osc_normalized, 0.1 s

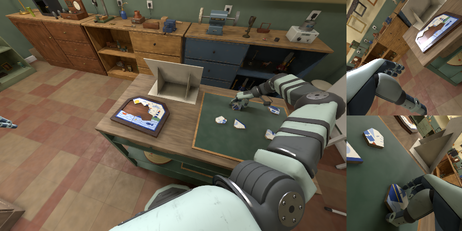R 430 -579 26, 0 0 -100, 69 72 0, 43, tips 13 1 104, 13 78 106, 5 36 62, -8 34 56. L 424 376 275, 1 0 -100, -87 50 -1, 81, tips 13 10 103, 18 -89 104, 3 -90 105, -11 -90 102. Base. Head -21 53. Camera 121 -28 565, 56 -22 -80, -37 -93 0

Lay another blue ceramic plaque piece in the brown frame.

[0.001, 0.002, -0.008, 0.000, 0.000, 0.000, 0.01, 0.000, -0.038, -0.006, 0.000, 0.048, -0.006, 0.000, 0.006, 0.013, 0.000, 0.006, 0.013, 0.000, 0.000, 0.000, 0.000, 0.000, 0.000, -1.00, 0.000, 0.000, 0.000, 0.000, 0.000, 0.000, 0.000, 0.000, 0.000, 0.000, 0.000, 0.000, 0.000, 0.000, 0.000, 0.000, 0.000]
